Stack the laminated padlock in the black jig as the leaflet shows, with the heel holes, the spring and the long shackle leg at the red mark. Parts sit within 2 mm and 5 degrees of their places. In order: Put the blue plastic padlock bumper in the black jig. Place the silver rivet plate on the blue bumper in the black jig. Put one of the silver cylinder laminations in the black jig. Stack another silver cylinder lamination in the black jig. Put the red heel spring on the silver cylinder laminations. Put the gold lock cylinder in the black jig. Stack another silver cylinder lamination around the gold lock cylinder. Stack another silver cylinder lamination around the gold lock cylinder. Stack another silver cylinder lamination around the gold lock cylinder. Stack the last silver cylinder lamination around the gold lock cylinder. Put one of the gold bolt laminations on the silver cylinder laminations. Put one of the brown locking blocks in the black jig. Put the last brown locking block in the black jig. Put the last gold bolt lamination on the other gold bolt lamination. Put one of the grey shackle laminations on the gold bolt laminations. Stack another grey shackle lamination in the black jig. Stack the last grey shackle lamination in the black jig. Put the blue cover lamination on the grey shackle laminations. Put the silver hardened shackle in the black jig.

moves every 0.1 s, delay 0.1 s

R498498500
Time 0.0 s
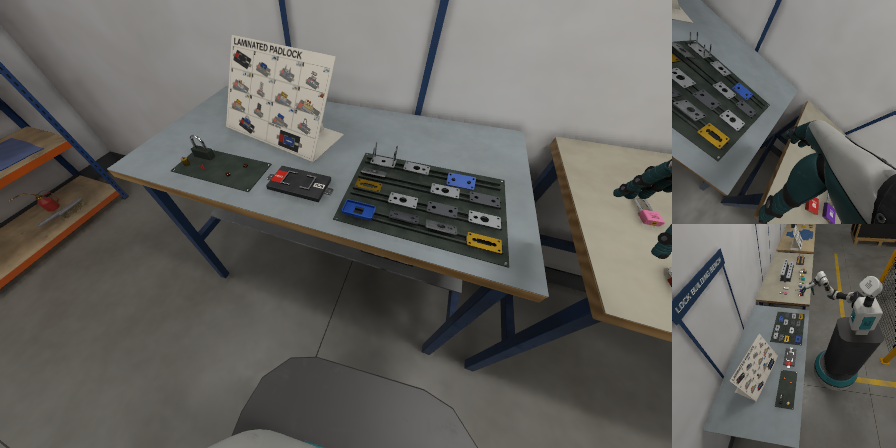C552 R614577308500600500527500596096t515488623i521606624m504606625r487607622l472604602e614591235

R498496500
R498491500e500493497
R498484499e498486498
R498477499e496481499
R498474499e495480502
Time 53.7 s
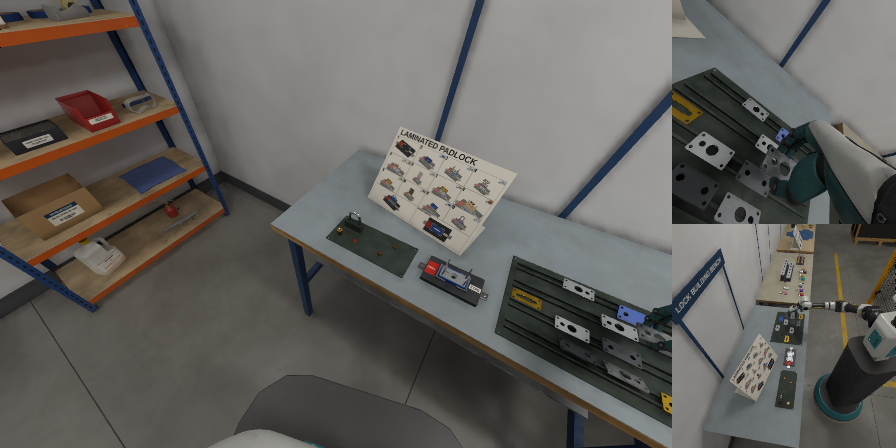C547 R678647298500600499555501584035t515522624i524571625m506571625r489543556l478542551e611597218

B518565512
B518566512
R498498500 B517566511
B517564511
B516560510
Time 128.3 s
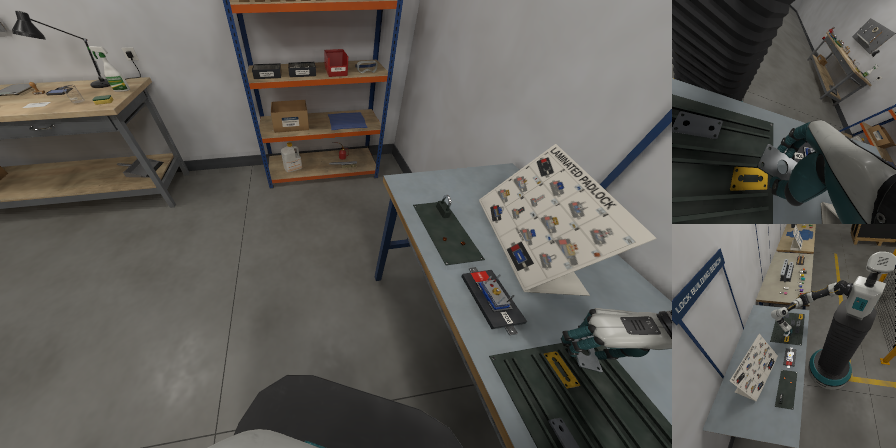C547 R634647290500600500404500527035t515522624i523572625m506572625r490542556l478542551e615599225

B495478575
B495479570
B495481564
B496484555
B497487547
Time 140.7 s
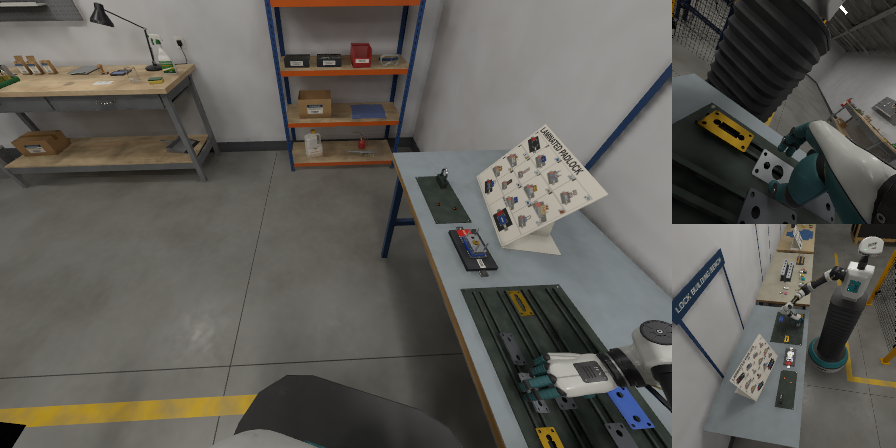C547 R612668275474597499403474496044t515517624i523576626m506576625r490540566l478539559e606609216

hold
hold
Rt500511500i500487500m500488500
Rt500512500
Rt500511500i500487499m500488500
Rt500503500i500497499m500499500
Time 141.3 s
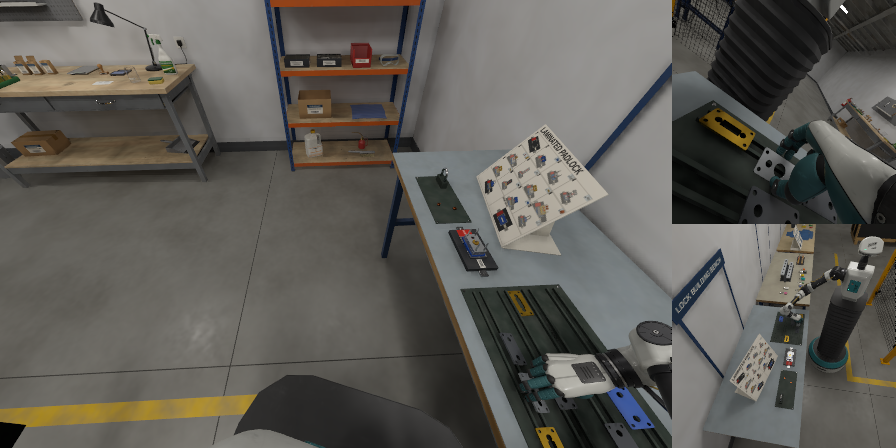C547 R612669275475597499403474496029t515524624i524567626m506568626r490540566l478539559e605610217

Rt501507498i499495498m500498498
Rt501514496i499492498m500495497r500500497l501500497
Rt502518495i499490497m500492497
Rr500500497
Rt502519495i498489497m500492497r500500497l501501498
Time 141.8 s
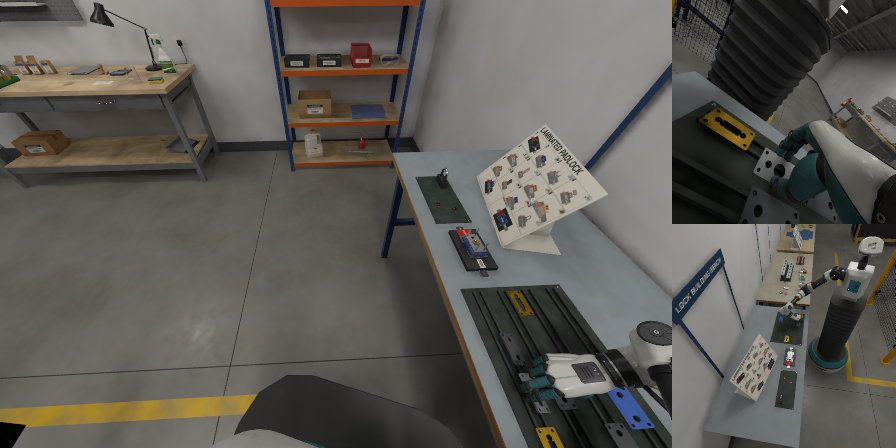C547 R612669275475597499403475496027t515524624i524566626m506567625r490540563l479539557e605610217

Rl501501498
Rr500500497l500500498
Rl500500498
Rr499500497l500500498
hold
R499495500t503519495m499493498r500501498l500501498
R499489500
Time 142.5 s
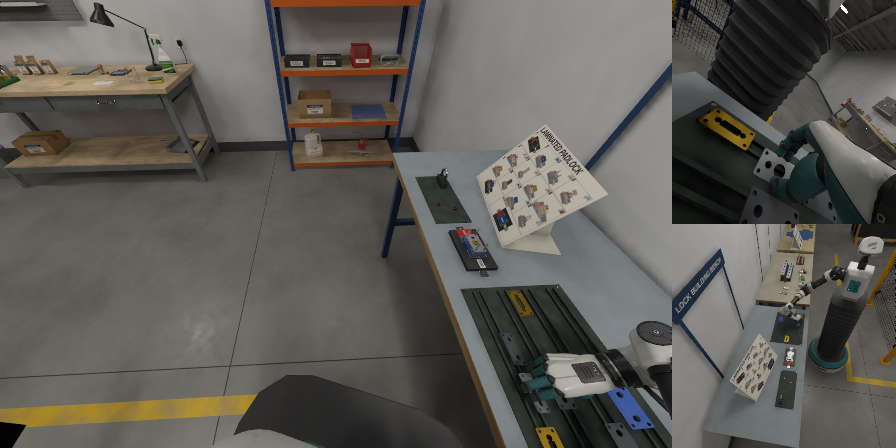C547 R612669275475597499403475496027t514524625i524565626m507566625r490540558l479540552e606609217

R499481500
R499473500r499502499l500501499
R499472500
R499476500
R498484500
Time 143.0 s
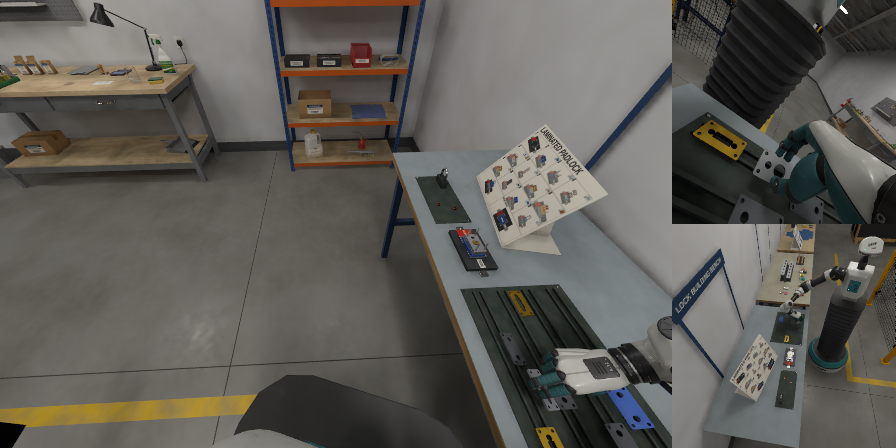C547 R612658275475597499403475496027t514524625i524565626m506566625r490542556l478542551e611602213

R499492500
R499497500
hold
hold
B502501501
B509502503
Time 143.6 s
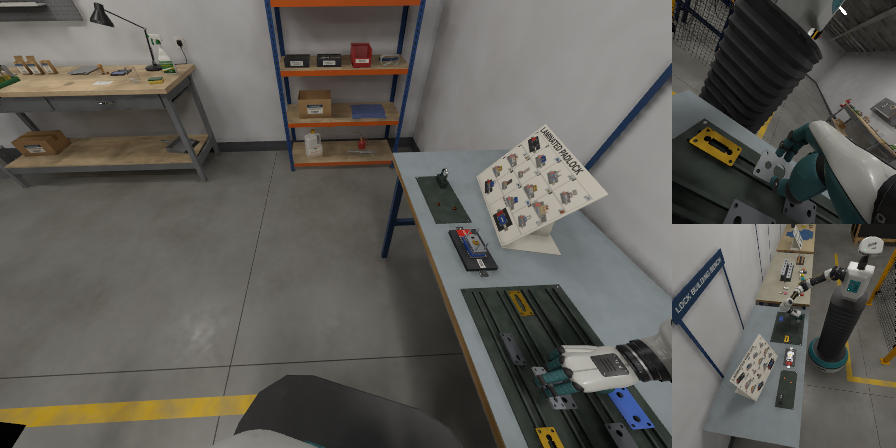C547 R612656275475597499403474496027t514523625i524565626m506566625r490542556l478542551e611601212

B518505506
B528508510
B535510513
B541512515
B545513516
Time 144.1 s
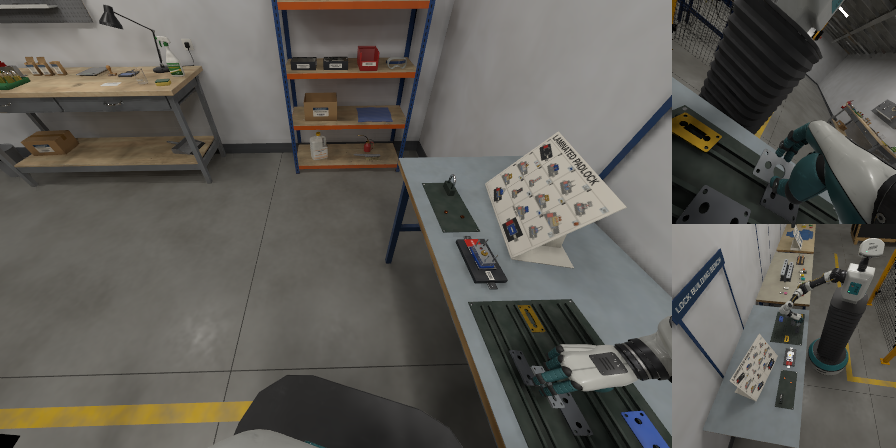C547 R612656276474597499403474496027t514523625i524565626m506566625r490542556l478542551e611602217

Rt504520495i499491498r500501500 B546513516
B545512516
B541512515
B535510513
B527508510
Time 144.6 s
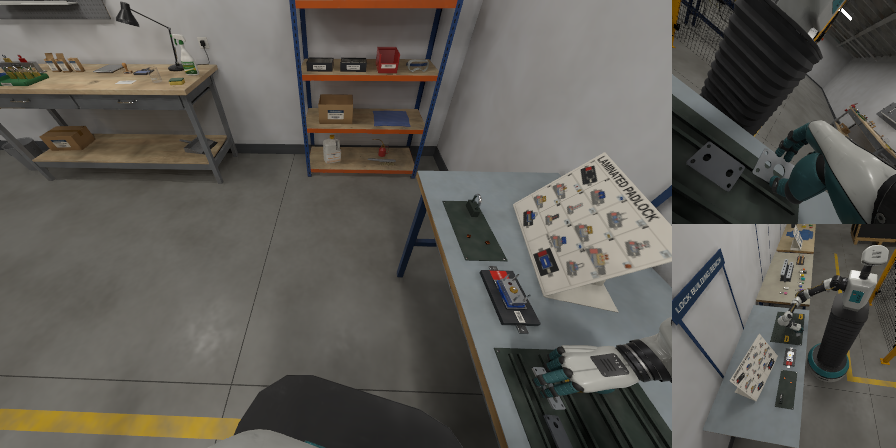C547 R612656275474597499403474496027t515524625i524565626m506566625r490543556l478542551e611601213

B518505507
B509502503
hold
hold
hold
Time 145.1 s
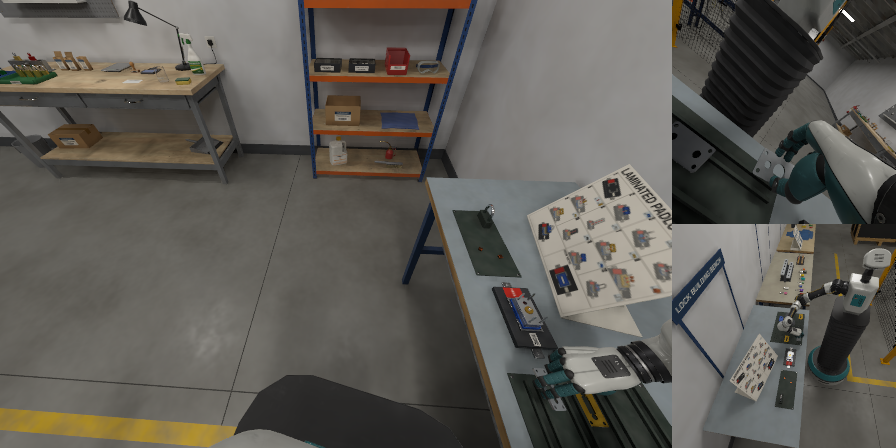C547 R612656274475597499403474496027t515524625i524565626m506566625r490543556l478542551e612601211

hold
hold
hold
hold
hold
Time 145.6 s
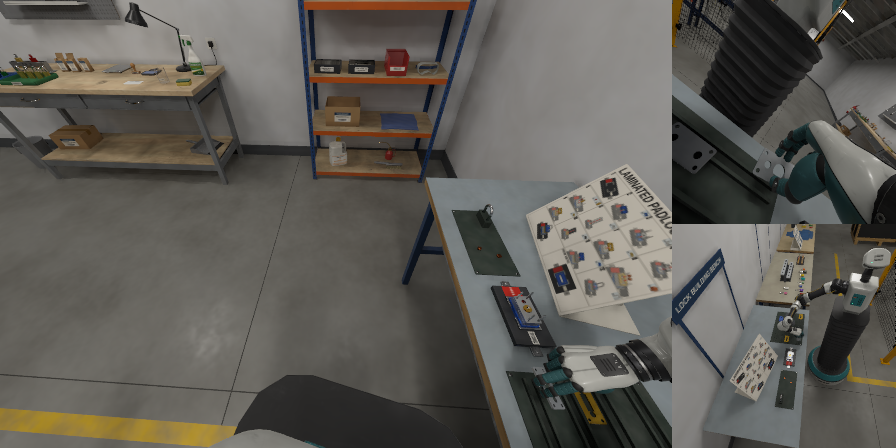C547 R612656275474597499403474496027t515524625i524565626m506566625r490543556l478542551e612601212

R499498501499503500500
R500498504499506500500
R501497508497511499500
R502496512496515499500
R502494516495520499500
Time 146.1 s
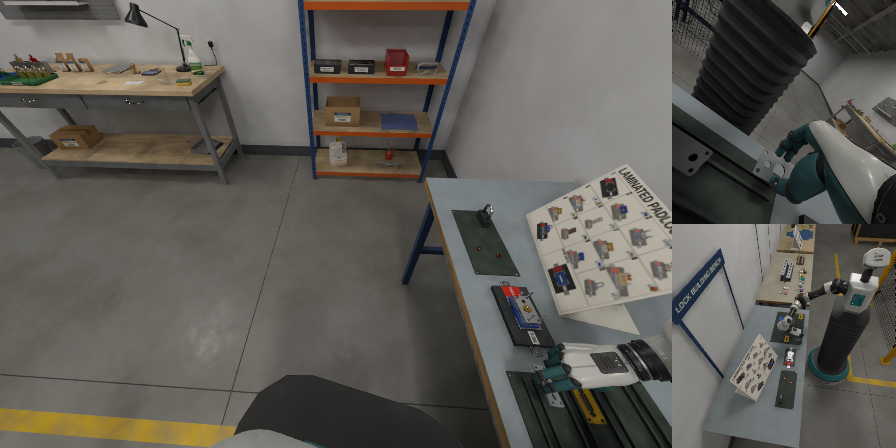C547 R612655278475597499403475508027t515524625i524565626m506566625r490543556l478542551e612600212

R503493519494526499500
R504493522493531499500
R505493524492534499500
R506492525492537499500
R506491525492538498500
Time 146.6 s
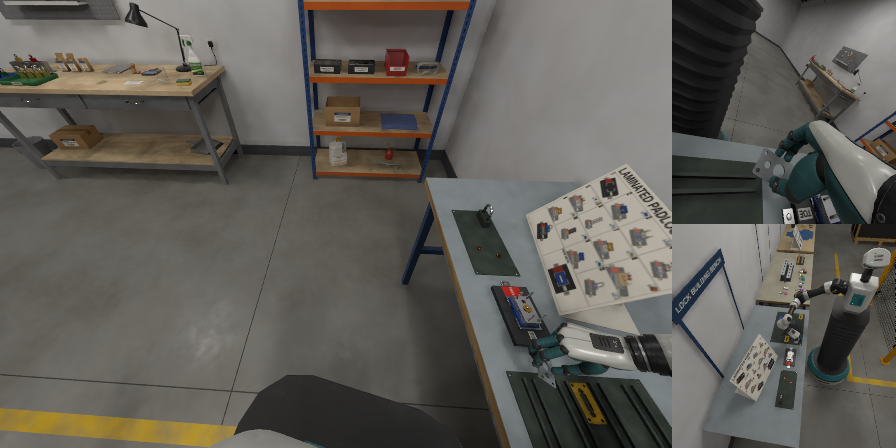C547 R615653289475597499420481557027t515524625i524565626m506566625r490543556l478542551e615594207

R506492525492538498500
R506492525492538499500
R506493523492537499500t504520494i498490497m500494499
R506493522492536499500
R505493521492537498500
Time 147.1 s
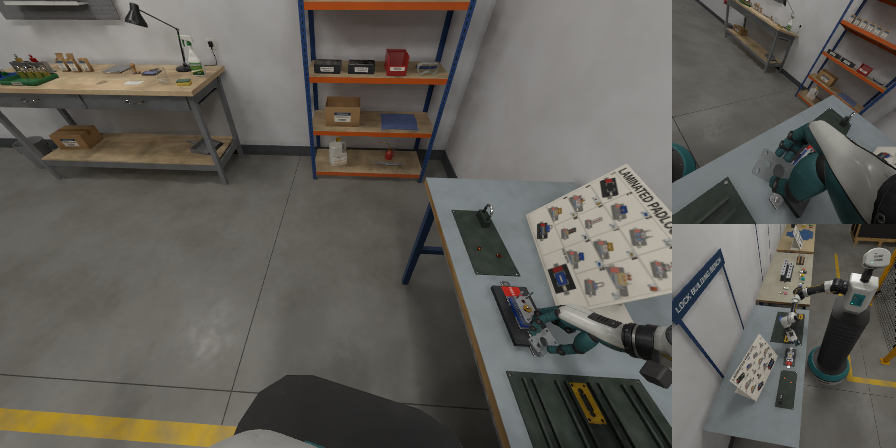C547 R619650301477597499474494596027t515524625i524565626m506566626r490543556l478542551e616591203

R505494521492538498500
R506495520493538498500
R507496519493538498500
R507497518492539499500
R508498517492538499500
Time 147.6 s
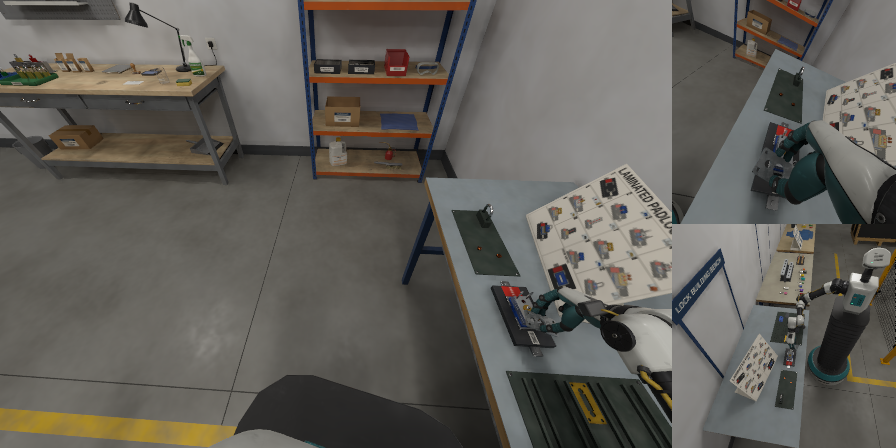C547 R623648310478598501533507594027t516524625i524566626m507566626r490543556l478542551e606607208

R508498516491539498500
R508498514491539498500
R506498513492538499500
R507499512492537499500
R506500511492533499500
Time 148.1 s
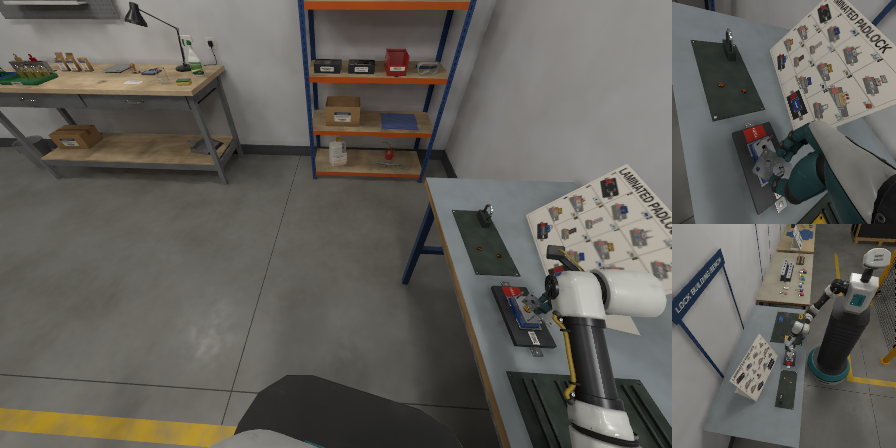C547 R627648317479598502585517551027t516524625i524566626m507566626r490543556l478542551e587624234

R505501509493530499500
R503503507494525499500t502520494
R502504505495520499500
R502503503497514499500
R501502501498509499500
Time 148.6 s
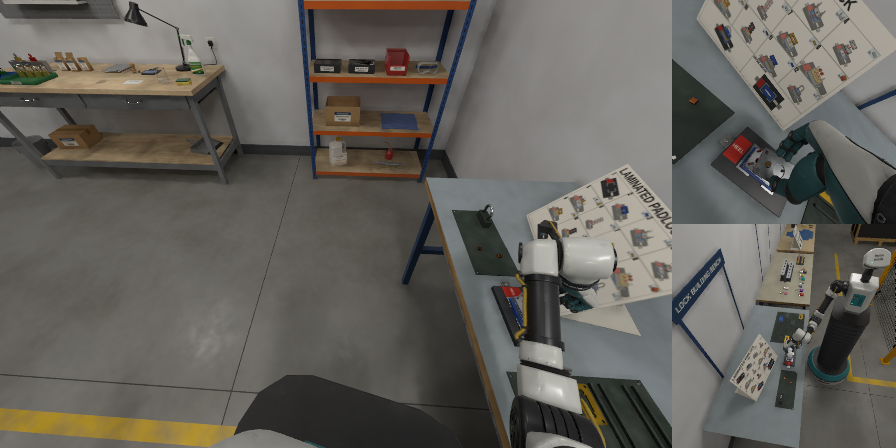C547 R631650322481598501598519502027t515524624i524566626m507566626r490543556l478542551e578623253

hold
hold
R499498500500500500500
hold
hold
